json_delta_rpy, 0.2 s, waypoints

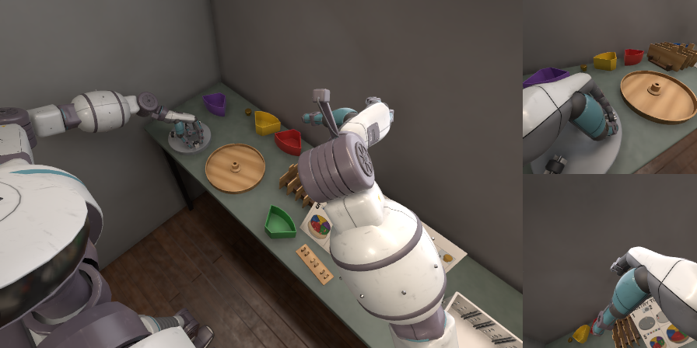R 610 -45 586, 41 74 -54, 88 -48 1, 119, tips 21 -14 152, 30 130 154, 6 130 154. L 540 558 46, -7 -52 -85, -99 14 0, 13, tips 22 -35 153, 23 -80 155, 9 -56 78. Base. Camera 173 -271 1024, 39 42 -82, 73 -68 -1

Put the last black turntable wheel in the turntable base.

{"right": {"position": {"x": 0.0, "y": -0.5, "z": -0.1}, "rotation": {"roll": 0.0, "pitch": 0.2, "yaw": 0.0}, "thumb": {"thumb_x": -0.1, "thumb_y": 0.1, "thumb_z": 0.0}, "index": {"index_x": 0.0, "index_y": -0.1, "index_z": 0.0}, "middle": {"middle_x": 0.0, "middle_y": -0.1, "middle_z": 0.0}}, "left": {"position": {"x": -0.2, "y": -0.3, "z": -0.1}, "rotation": {"roll": 0.1, "pitch": 0.0, "yaw": 0.0}, "grip": 0.18, "thumb": {"thumb_x": -0.1, "thumb_y": 7.7, "thumb_z": 0.1}, "index": {"index_x": -1.0, "index_y": -8.0, "index_z": -0.3}, "middle": {"middle_x": 0.0, "middle_y": 1.0, "middle_z": 4.0}}, "base": {"forward": -0.4, "left": 0.2, "turn_left": 0.0}}
